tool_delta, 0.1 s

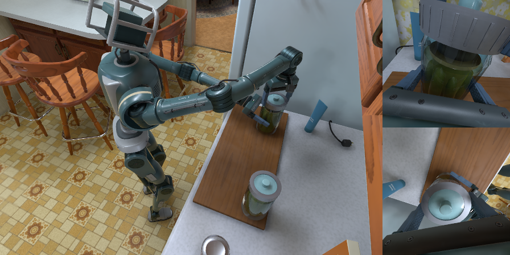R 353 668 743, 0 100 0, -98 0 -21, 95. L 357 766 740, 80 27 -54, -56 0 -83, 93. Base. Camera 862, 0 75 66, 100 1 0

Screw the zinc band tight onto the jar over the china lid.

R500500501500500506496 L500500500500500500495 B500500500
